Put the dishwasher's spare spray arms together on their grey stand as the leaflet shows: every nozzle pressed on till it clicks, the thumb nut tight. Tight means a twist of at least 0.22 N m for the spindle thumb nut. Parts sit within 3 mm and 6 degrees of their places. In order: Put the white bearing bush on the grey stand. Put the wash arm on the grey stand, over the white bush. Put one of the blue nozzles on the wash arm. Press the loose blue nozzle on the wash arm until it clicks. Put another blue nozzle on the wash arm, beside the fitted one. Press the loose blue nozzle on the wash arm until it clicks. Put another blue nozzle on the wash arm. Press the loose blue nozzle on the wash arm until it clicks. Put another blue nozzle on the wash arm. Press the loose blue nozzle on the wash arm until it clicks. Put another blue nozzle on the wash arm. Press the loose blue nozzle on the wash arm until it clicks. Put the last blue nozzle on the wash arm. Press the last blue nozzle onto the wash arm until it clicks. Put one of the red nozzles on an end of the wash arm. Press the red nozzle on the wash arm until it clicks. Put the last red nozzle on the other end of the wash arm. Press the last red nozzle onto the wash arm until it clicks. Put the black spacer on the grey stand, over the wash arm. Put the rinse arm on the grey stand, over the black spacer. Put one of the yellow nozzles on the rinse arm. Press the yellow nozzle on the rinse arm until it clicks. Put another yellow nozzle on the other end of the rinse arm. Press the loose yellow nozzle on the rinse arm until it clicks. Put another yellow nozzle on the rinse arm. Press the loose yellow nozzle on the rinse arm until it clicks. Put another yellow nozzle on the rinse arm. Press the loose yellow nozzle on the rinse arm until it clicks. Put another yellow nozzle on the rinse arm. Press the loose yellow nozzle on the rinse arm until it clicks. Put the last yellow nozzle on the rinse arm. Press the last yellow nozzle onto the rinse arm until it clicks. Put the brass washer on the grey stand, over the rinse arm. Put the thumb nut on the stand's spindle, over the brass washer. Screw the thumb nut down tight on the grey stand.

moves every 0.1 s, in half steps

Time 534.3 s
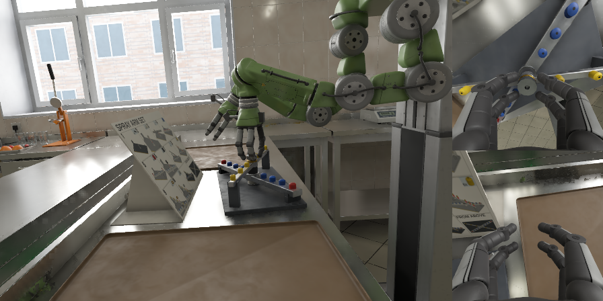C511 R489544553440579507512500599035t518475647i518525647m482526647r482475647e595531550 L523553484500600500540500591031t518524647i518477647m482477647r482523647e594509461

L502500498500394500500i500499500m500499500r500501500
L502500500500392500500t500499500
L502498500500392500500e496510502
L502498500500390500500
L502498500500390500500e496502502
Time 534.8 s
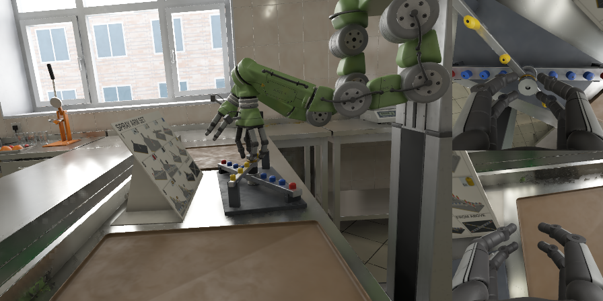C511 R489544553440579507512500599035t518475647i518525647m482526647r482475647e595531550 L522553483500600500442500581030t518523647i518477647m482476647r482524647e593513461

Re500498500 L502498500500390500500e500494500
L502500498500392500500e498496500
L502500498500392500500e496502500
L502498500498392500500e496502502
L502498500500392500500e496500502
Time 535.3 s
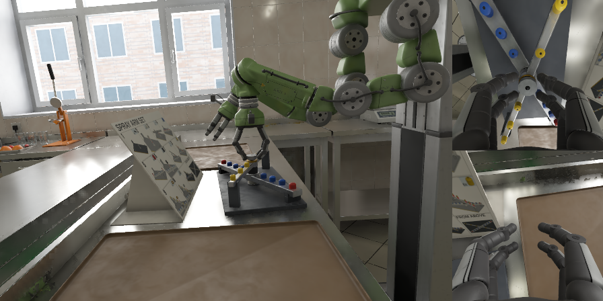C511 R489544553440579507512500599035t518475647i518525647m482526647r482475647e595531550 L522553483500600500400500492030t518523647i518477647m482476647r482524647e593513461

L502498500500390500500e498500500
L502498500500390500500e498498500
L504498500500392500500e498498500
L504500500500392500500e498500500
L502500500500390500500e496502500
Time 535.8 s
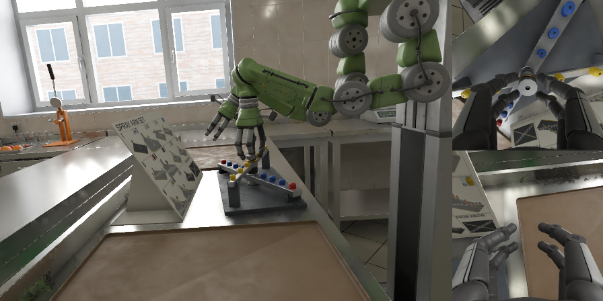C511 R489544553440579507512500599035t518475647i518525647m482526647r482475647e595531550 L523553483500600500456500410030t518523647i518477647m482476647r482524647e593513461

Re500494500 L502498500500390500500e498498500
Re500496500 L502498500500392500500e500494500
L502498500500392500500e496498500
L502500498500390500500e496504500
L502498498500390502500e498502500
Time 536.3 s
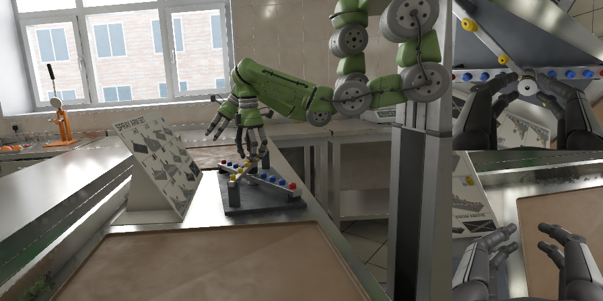C511 R489544553440579507512500599035t518475647i518525647m482526647r482475647e595531550 L522553483500600500555500416030t518523647i518477647m482476647r482524647e593513461

L502498500500392502500e498500500
L502498500500392500500e496498500
L502498500500392500500e496500500
L502498500500390502500e498502500
Re498496500 L502498500500390502500
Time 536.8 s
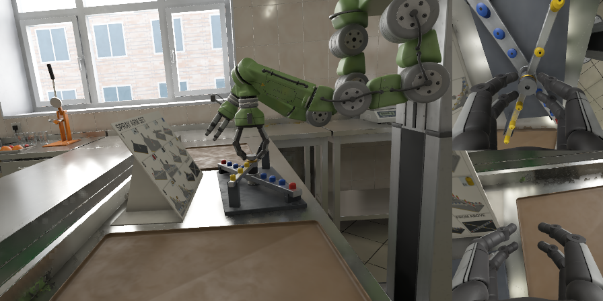C511 R489544553440579507512500599035t518475647i518525647m482526647r482475647e595531550 L522553484500600500600500504030t518523647i518477647m482476647r482524647e593513461

L502498498500398500500
L502500498502438500500
L502500500502478500500
hold
hold
Lt500497500i500503500m500503500r500497500
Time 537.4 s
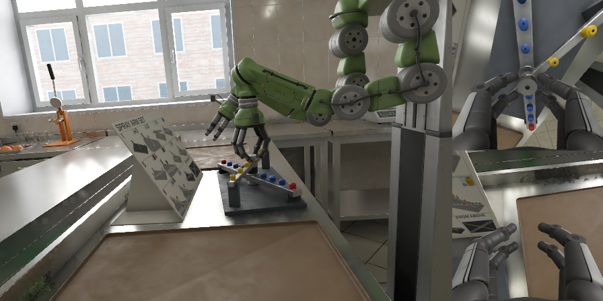C511 R489544553440579507512500599035t518475647i518525647m482526647r482475647e595531550 L522553483500600500591500542030t518523647i518477647m482476647r482524647e592515461

Lt500495500i500505500m500505500r500495500
Lt500495500i500505500m500505500r500495500
L502498498500502500500t500495500i500505500m500505500r500495500
Lt500495500i500505500m500505500r500495500
L502498500500508500500t500499500i500501500m500501500r500499500
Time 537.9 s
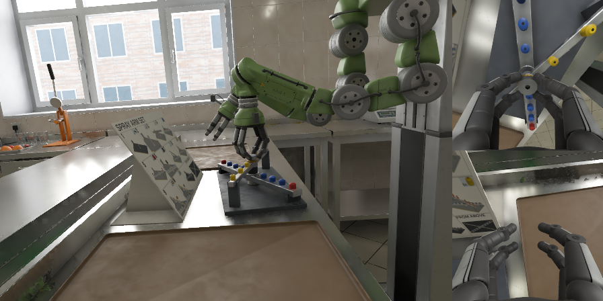C511 R489544553440579507512500599035t518475647i518525647m482526647r482475647e595531550 L522553483500600500592499540016t518516647i518483647m482483647r482517647e592515461

L502500500500542502500t500492496i500512495m500512495r500488495
L502500500500580502500t500485493i500521490m500521490r500480490
L504500500498598500500t500488495i500517493m500517493r500483493
L504498500500600500500t500486494i500520491m500520491r500480491
Re498502500 L502496498500600500500t500484492i500524488m500524488r500476488e504474498
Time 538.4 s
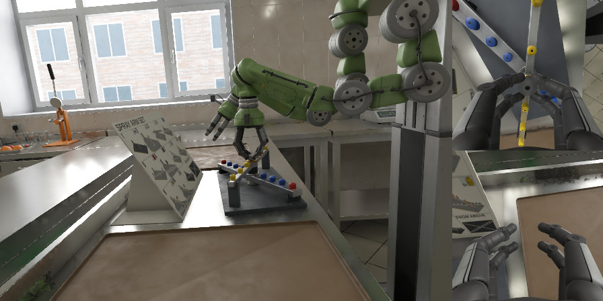C511 R489544553440579507512500599035t518475647i518525647m482526647r482475647e595531550 L522553483500600500593500464007t519511645i518488645m482488645r482512645e593512461

L502496498500600500500t499483491i500526486m500526486r500474486
L502496500500598500500t499482491i500527485m500527485r500473485e500492500
Re500494500 L504496498500600500500t499486493i500524487m500525487r500475487e496504500
L504496498500600500500t499488493i500522488m500523488r500477488
L502496498500600500500t498491495i500520490m500520490r500480490e496498500
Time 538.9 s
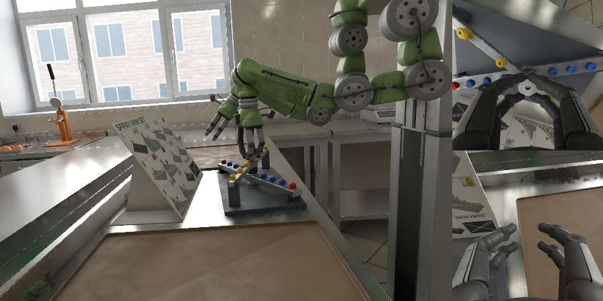C511 R489544553440579507512500599035t518475647i518525647m482526647r482475647e595530550 L522553484500600500525500403002t520507643i518489644m482488645r482512645e594509461

L502496498500600500500t498493496i500517491m500518491r500482491
L502496498500600500500i500516492m500516492r500483492e498498500
Re498494500 L502498498500600500500t499493497i500515493
L502498498500600500500t499492496i500516492m500517492r500482492e500498500
Re500496500 L502496498500600500500t499491496i500518491m500519491r500481491e496510502
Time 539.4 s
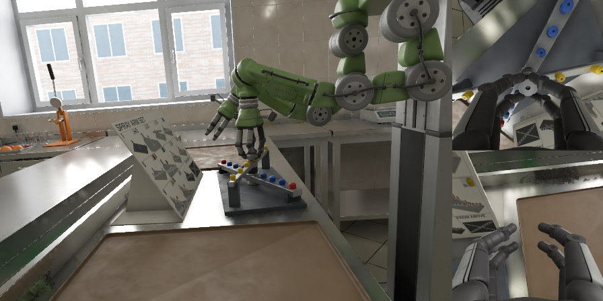C511 R489545553440579507512500599035t518475647i518525647m482526647r482475647e595531550 L522553484500600500436500423003t520508644i518489644m482488645r482513645e594509461

L502496498500600500500
L502498498500600500500t498492496i500516492m500518492r500482492e498496500
L502498498500600500500e500500500
L502498500500600500500t498494497i500515493m500516493r500483493e498500502
L502498500500600500500e500500502
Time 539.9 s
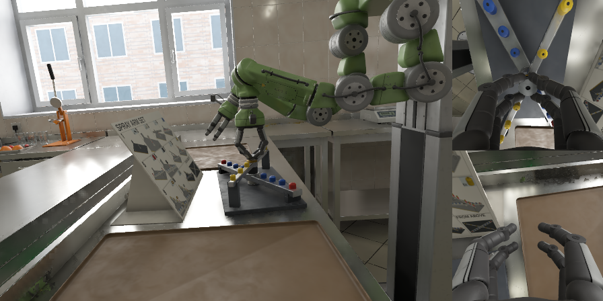C511 R489544553440579507512500599035t518475647i518525647m482526647r482475647e595531550 L522553483500600500400500497003t520508644i518489644m482488645r482513645e594509461

L502498500500602500500i500513494m500514493r500485493e500500502
L502498500500594500500t499495497m500514494
Re498498500 L502498500500558500500m500513494r500485493e498500500
L502498500500522502500t498496498
hold
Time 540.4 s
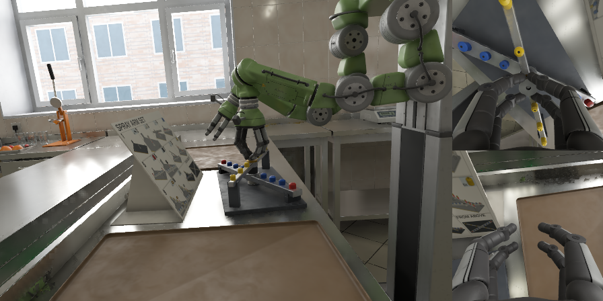C511 R489544553440579507512500599035t518475647i518525647m482526647r482475647e595530550 L523553483500600500418500558001t521506643i518489644m482490644r482514645e594510461

hold
L500496500500532500500e498498502
L500496500498564500500
Re498498500 L500496502498576500500t498498499i500512495m500510495r500486494e496500502
L500496502500574502500i500511495m500509496r500487495
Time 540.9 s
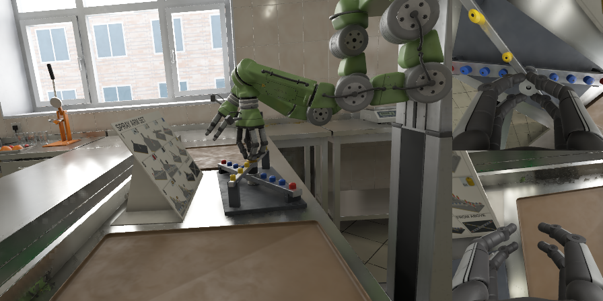C511 R489544553440579507512500599035t518475647i518525647m482526647r482475647e595530550 L523553483501600500450500587000t522503642i518489644m482492644r482512644e594509461

L500496502500548502500t497501500i500510496m500506497r500489496
Lt496505502i500508497m500503498r500491497
Lt496507503i500505498m500499499r500494498
Lt496509504i500503499m500497500r500497499
Lt497510504i500503499m500496500r500498499
L500496500500504500500t497513505i500499500m500493501r500502500
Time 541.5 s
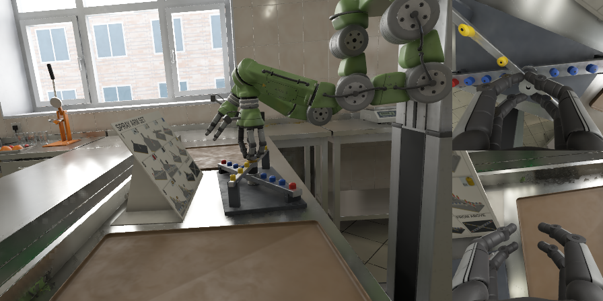C511 R489544553440579507512500599035t518475647i518525647m482526647r482475647e595530550 L523553483500600500462500593000t522502641i518487645m482492644r482513645e594509461

Lt497520505i500491501m500485502r500509501
Lt498524506i500486502m500482503r500513502
Lt498523504i500486501m500484502r500512501
Lt498511501i500491501m500491501
Lt499504500r500504500
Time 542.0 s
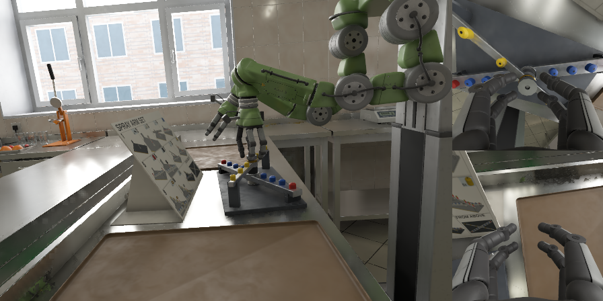C511 R489544553440579507512500599035t518475647i518525647m482526647r482475647e595530550 L522553484500600500464500593039t519528647i518473646m482473646r482527647e594509461

Lt499500500r500501500
Lt500499500
L502498500t500502500i500497500m500496500r500503500
L502490500500494500500t500504500i500495500m500495500r500505500
L502480500500486500500
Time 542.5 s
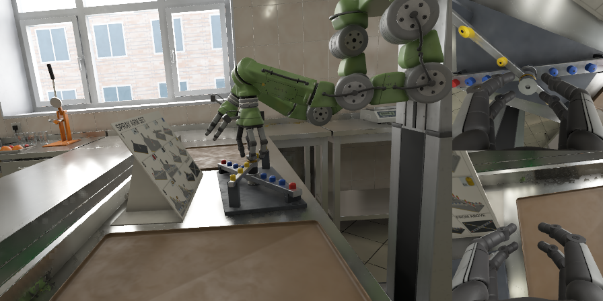C511 R489544553440579507512500599035t518475647i518525647m482526647r482475647e595530550 L522552483500600500462500593044t518530647i518470647m482470646r482530647e594508461

Re498498500 L502470500500474500500e492496502
L502464498500468500500r500501500e490494503
L497458488500468500500e490484499
L493456476500468500500
L486458459500468500500
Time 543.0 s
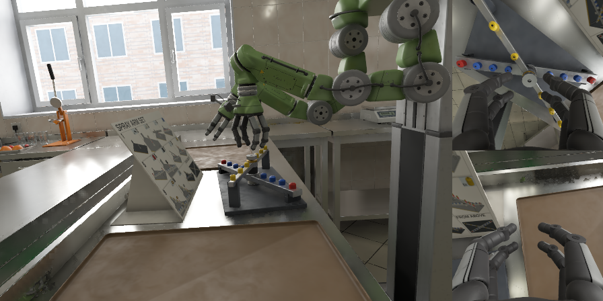C511 R489544553440579507512500599035t518475647i518525647m482526647r482475647e596529550 L522542481500600500438500579049t518533647i518467647m482467646r482533647e592505461

L481462443500470500500
L476464429500470500500
L473468421500470500500
L473474419500470500500
L473478419498470500500
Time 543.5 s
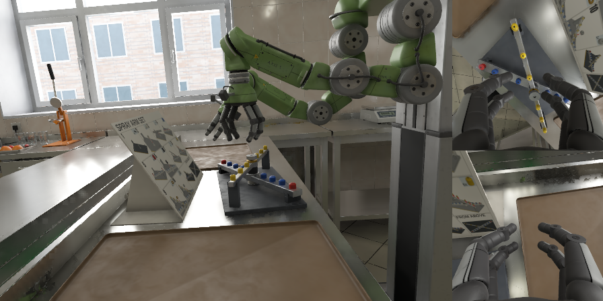C511 R489544553440579507512500599035t518475647i518525647m482526647r482475647e596530550 L514534462500600501418500557049t518533647i518467647m482467646r482533647e586498455

L476482427498470500500
L478486437500470502500
L485490453498470502500
L492492470498472500500
L497496486500482500500
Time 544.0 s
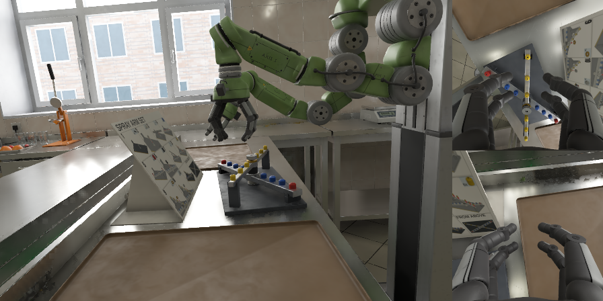C511 R489544553440579507512500599035t518475647i518525647m482526647r482475647e596530550 L509530447500600500405500532049t518533647i518467647m482467646r482533647e581495450

hold
hold
hold
hold
hold
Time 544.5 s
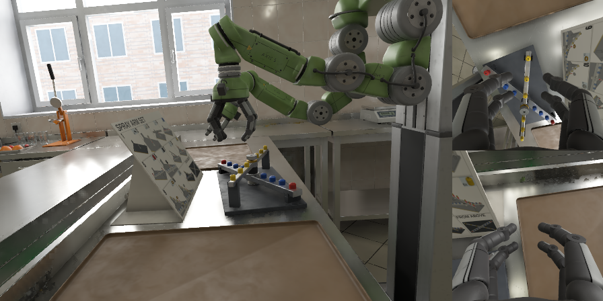C511 R489544553440579507512500599035t518475647i518525647m482526647r482475647e596530550 L508531446500600500404500530049t518533647i518467647m482467646r482533647e581495449

hold
hold
hold
hold
hold
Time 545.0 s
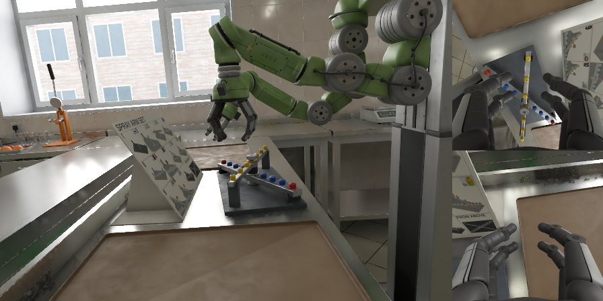C511 R489544553440579507512500599035t518475647i518525647m482526647r482475647e596530550 L508531446500600500405500530049t518533647i518467647m482467646r482533647e581495449

done
